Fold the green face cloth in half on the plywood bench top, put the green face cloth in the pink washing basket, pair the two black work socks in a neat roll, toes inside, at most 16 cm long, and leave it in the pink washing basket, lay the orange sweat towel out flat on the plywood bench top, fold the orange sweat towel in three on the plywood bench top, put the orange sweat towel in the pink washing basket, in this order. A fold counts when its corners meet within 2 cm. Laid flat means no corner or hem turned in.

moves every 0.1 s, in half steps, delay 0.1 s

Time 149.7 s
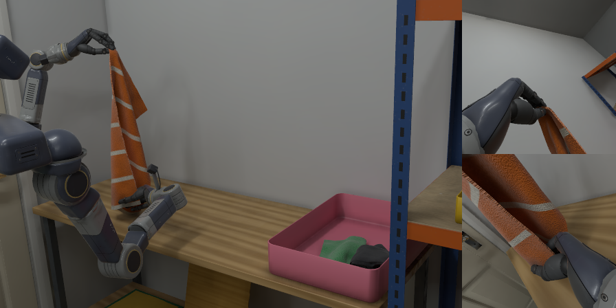C517 R401667684406531512513500599002t515536626i522551626m504555626r487554622l472557610e418672582 L401544699593538498462593500000t516459625i522449626m506450625r487453622l473451609e323623692

Rt500504498i499498499m500494499r500495500l501494500
Rt500506498i499497499m500498499r500496500
Rt501520493i498489496m501495497r500497500
Rt503534485i498482492m501493495
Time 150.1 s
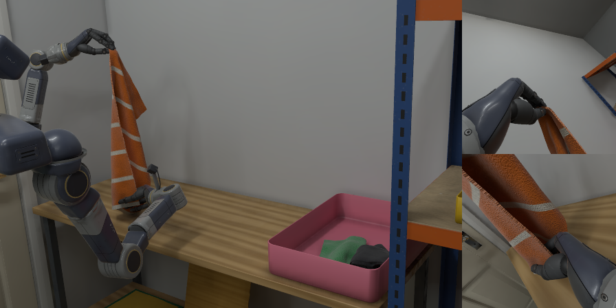C517 R401667684406531512513500599001t515536626i521552626m504551626r487548622l473550610e418672582 L401544699593538498462593500000t516459625i522449626m506450625r487453622l473451609e323623692

Rt505543478i498477489m501489494
hold
hold
Ri498477489
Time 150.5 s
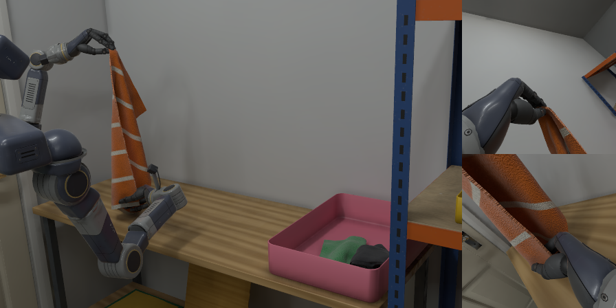C517 R401667684406531512513500599000t515539625i520552626m504552626r487547622l473549610e418672582 L401544699593538498462593500000t516459625i522449626m506450625r487453622l473451609e323623692

hold
hold
hold
hold
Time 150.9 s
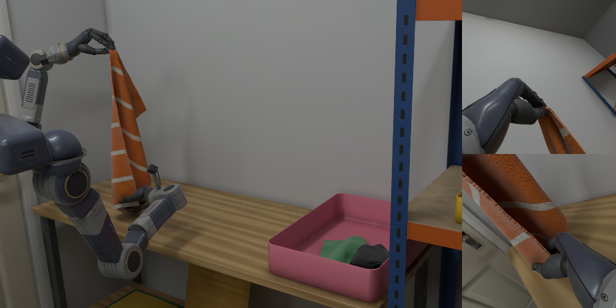C517 R401667684406531512513500599000t515539625i522552626m504552626r487547622l473549610e418672582 L401544699593538498462593500000t516459625i522449626m506450625r487453622l473451609e323623692

hold
hold
hold
hold
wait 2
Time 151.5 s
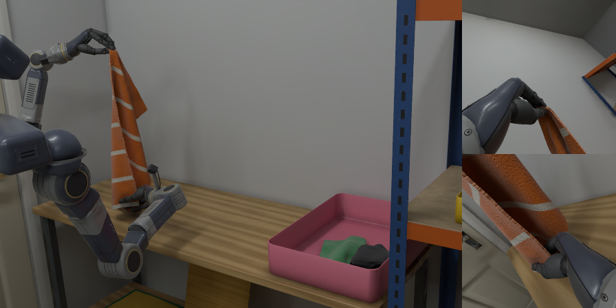C517 R401667684406531512513500599000t515539625i522552626m504552626r487547622l473549610e418672582 L401544699593538498462593500000t516459625i522449626m506450625r487453622l473451609e323623692

Rt504535482i497481491m501490495r500502500l499502500
Rt502517492i499494496m500500497r500508500l499507500
Rt500496498i499510500m500509499r500511500l500511500
Rt499490499i499510499m499511499r500514500l500513500
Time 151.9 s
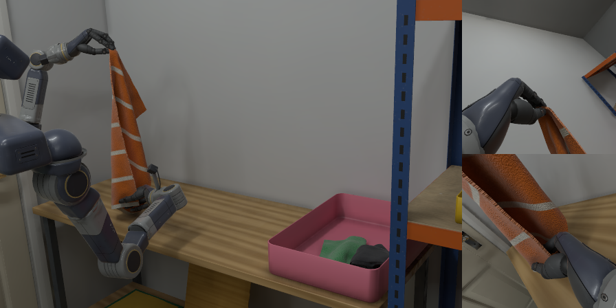C517 R401667684406531512513500599000t516540625i522554626m504555625r487551622l472553610e418672582 L401544699593538498462593500000t516459625i522449626m506450625r487453622l473451609e323623692

Rt500487500i498512499m500511500r500511500l500508500
Rt500490501i499507500m500506501l500507500
Rt500497500i500503500m500501500
hold
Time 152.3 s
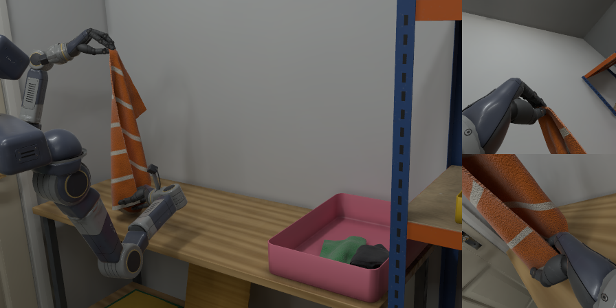C517 R401667684406531512513500599022t515528624i520566625m504566625r487564622l472565610e418672582 L401544699593538498462593500000t516459625i522449626m506450625r487453622l473451609e323623692

Rt500501500m500499500r500501500
Ri500499500
R502498496
R505498498t500503500i500498500m500499500r500495500l500495500
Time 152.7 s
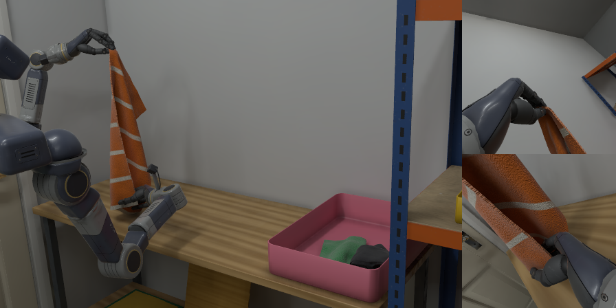C517 R401667684406531512513500599020t515529624i521565625m504565625r487565622l472566610e418672582 L400544699593538498462593500000t516459625i522449626m506450625r487453622l473451609e323623692

R514500499t500500501i500499500r501500500l500501500
R523500496r500501500
R527500497t500499500i500501500
R527500497m500501500
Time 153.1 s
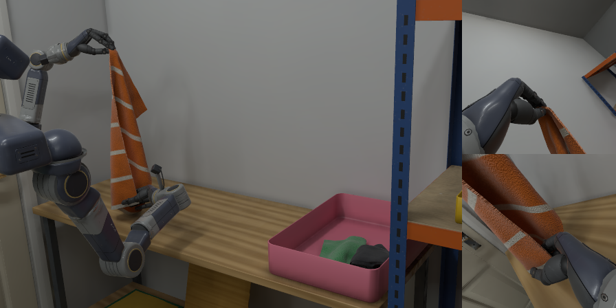C517 R405667684406531512512500599019t515529625i521563625m504564625r488564622l472567610e419671583 L400544699593538498462593500000t516459625i522449626m506450625r487453622l473451609e323623692

R518500496
R506500497
hold
hold
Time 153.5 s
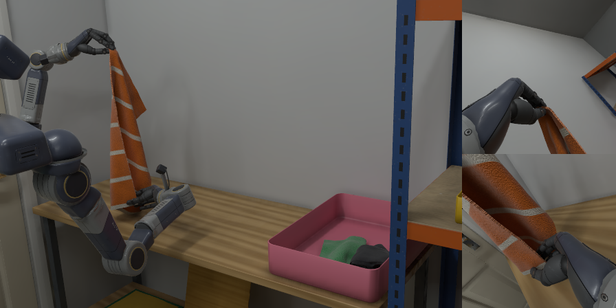C517 R408667684406531512513500599020t515530624i521564625m504565625r487565622l472567610e420670583 L401544699593538498462593500000t516459625i522449626m506450625r487453622l473451609e323623692

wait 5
Rt500503500i500497500m500497500r500496500l500496500
Rt500505500i500495500m500495500r500495500l500494500
R501496498m500495500r500495500l500494500
Rt500504500i500495500m500495500r500495500l500494500
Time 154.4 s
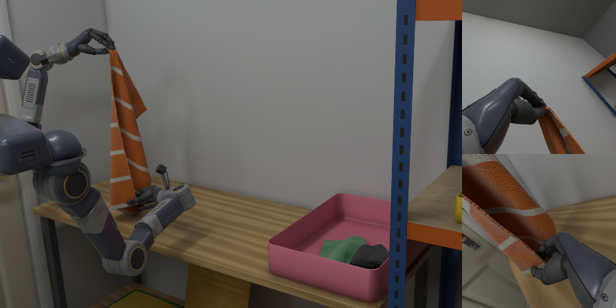C517 R408667684406531512513500599013t515533624i521561625m504561625r487561622l472563610e420670583 L401544699593538498462593500000t516459625i522449626m506450625r487453622l473451609e323623692

R499496497t500504500i500495500m500495500r500495500l500494500
Rt500504500i500495500m500495500r500495500l501494500
Rt500504500i500495500m500495500r500494500l501494500
Rt500504500i500495500m500495500r500494500l500494499
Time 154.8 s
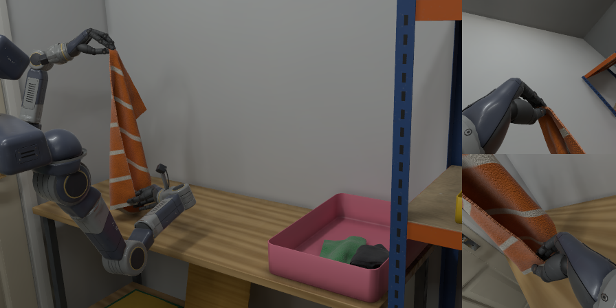C517 R408667684406531512513500599003t515537624i521556626m504555625r487556622l472556610e420670584 L401544699593538498462593500000t516459625i522449626m506450625r487453622l473451609e323623692

Rt500504500i500494500m500495500r500494500l500494499
Rt500506500i500494499m500494500r500494500
Rt500507499i500493498m500494499
Rt500510497m500497498
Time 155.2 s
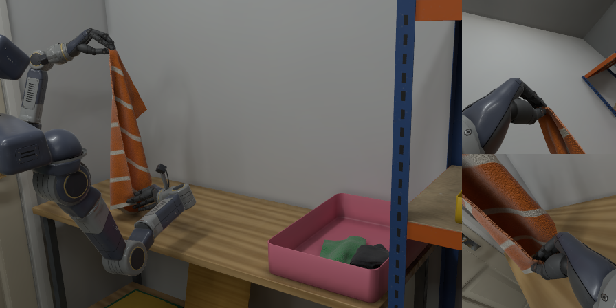C517 R408667684406531512513500599000t515538626i522553626m504551627r487548622l472549609e420670584 L401544699593538498462593500000t516459625i522449626m506450625r487453622l473451609e323623692

Rt502525490i498485494m501493496
Rt504537481i497479490m501489493
Rt505541477i496476488m501488493
Rt505540478
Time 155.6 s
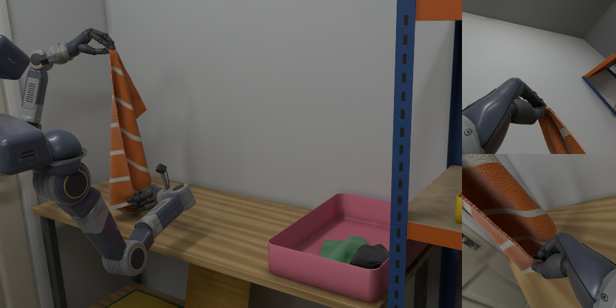C517 R408667684406531512513500599000t515540625i522552626m503549625r487547622l472549609e420670584 L401544699593538498462593500000t516459625i522449626m506450625r487453622l473451609e323623692

hold
hold
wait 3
R501498498
R508496498502500496500 L499500502499500502500
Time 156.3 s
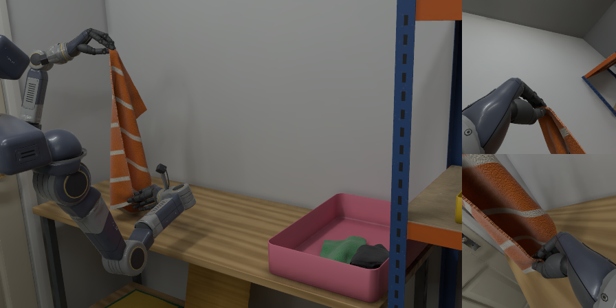C517 R408667684406531512513500599000t516541625i522552626m502548625r487547622l472549609e420670584 L401544699593538498462593500000t516459625i522449626m506450625r487453622l473451609e323623692

R516494495501502494500 L498504508498496504500
R528490495501506489500 L498506515498494504500
R540486494501508487500 L497508521499492506500
R552482492501508482500 L494512531497490510500
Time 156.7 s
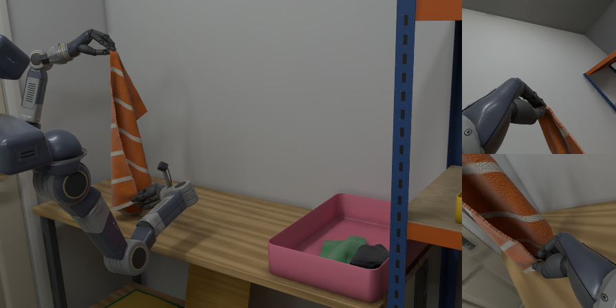C517 R413666683408537515515498599000t516541625i522552626m502548625r487547622l472549609e422670583 L400545702592540501460592498000t516459625i522449626m506450625r487453622l473451609e322622693

R560478490501510478500 L493516537496486511500e477490504
R572472489501512473500 L494522545495484513500e476492503
R582466488501514469500 L491524550495482513500e476492503
R588460489502516467500 L491530554494480515500
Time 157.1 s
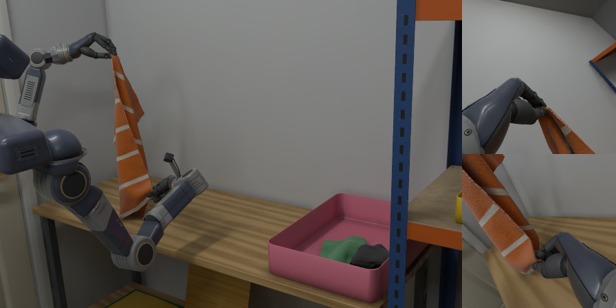C517 R428661682418552522523495597000t516541625i522552626m502548625r487547622l472549609e427667584 L399550712587548509453587490000t516459625i522449626m506450626r487453622l473451609e318620693

R589456487502516467500e545474502 L490534556494480515500
R589452487501516469500e547468501 L490540556494482515500
R588450489501516469500 L490546556494480515500
R587444491502514467500 L492550552494480515500
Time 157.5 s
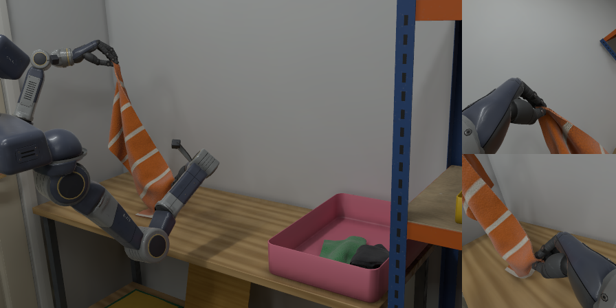C517 R448652680436570532532487594000t516542625i522552626m502548625r487547622l472549609e436662584 L397559725579558518445581479000t516459625i522449626m506449626r487453622l473451609e313620694

R584440492502514467500m503491495 L494552552493480517500
R583436495502516467500 L497556551493480517500
R579432498502516467500 L499560547494480515500
R575430500502516467500m500490494 L503564545494480515500
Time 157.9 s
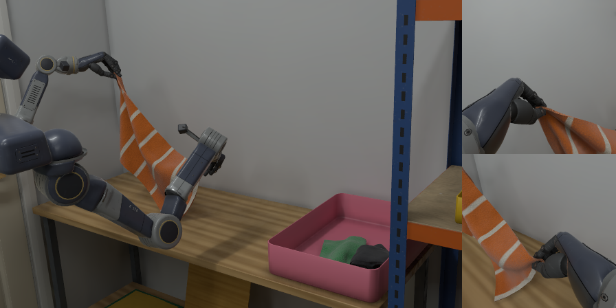C517 R468640680459583539538477590000t517542625i523552626m505549625r487547622l472549609e445653585 L395572737568568526440573466000t516459625i522449626m506449626r487453622l473451609e311621693

R571430503502516467500 L505564544496480516500
R568430505502516467500 L512564541496480516500
R563430510502516467500 L515564538493480517500e507504499
R559434512502516467500 L519562536493482517500e509500500
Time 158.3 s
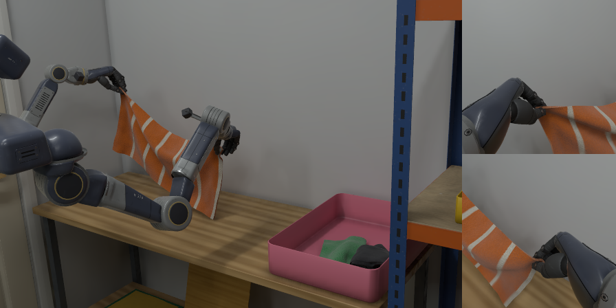C517 R485625681485589543541466585000t516542625i522552626m503548625r487547622l472549609e452643588 L397587747555577532438564454000t516459625i522449626m506449626r487453622l473451609e311624692

R554438514504516468500 L521558532494482515500e513498501
R545444513502514471500 L520552527495482513500
R537452511502512476500 L518544521496484511500
R529462509503510479500 L516536516497488510500
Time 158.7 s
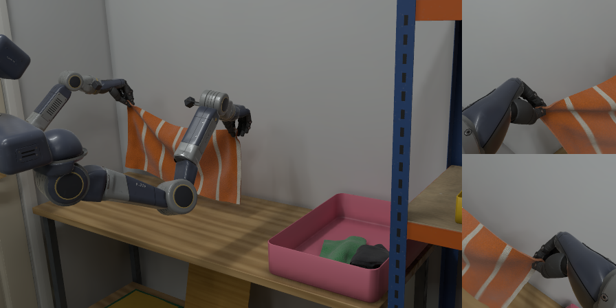C517 R497612684510589544541456580000t516542625i522552626m503548625r487547622l472549609e456633591 L401600755542584535438554443000t515459625i522449626m506449626r487453622l473451609e313624693

R522470505502508483500 L514528512498490508500
R516476504501506489500 L510518508
R511484501502504492500 L504510505499496502500
R504492500 L502504501499496502500
